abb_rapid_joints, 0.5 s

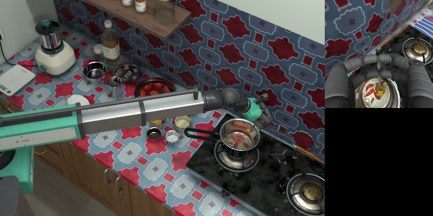R joints 88 196 196 2 -44 89, 95 -1048 1129, 5 -72 -69, -100 -6 -1, 0, tips 18 -8 129, 18 6 129, -18 9 130, -18 -8 131. Torso joints 969. Camera -875 -470 2481, 62 -10 -78, -16 -99 0
MoveAbsJ [87.8,196.1,196.1,1.6,-43.9,88.5], vmax, fine, tool0;
g_MoveTo 0.0;
Set_thumb [18.1,-8.4,129.1];
Set_index [18.4,5.6,128.7];
Set_middle [-18.4,8.8,130.4];
Set_ring [-18.4,-8.0,130.8];
Set_torso [969.1];

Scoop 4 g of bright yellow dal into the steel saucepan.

MoveAbsJ [87.9,158.2,158.2,3.0,-26.9,87.2], vmax, fine, tool0;
g_MoveTo 0.1;
Set_thumb [18.1,-8.1,129.2];
Set_index [18.4,4.6,128.5];
Set_middle [-18.4,4.5,127.8];
Set_ring [-18.4,-3.4,127.9];
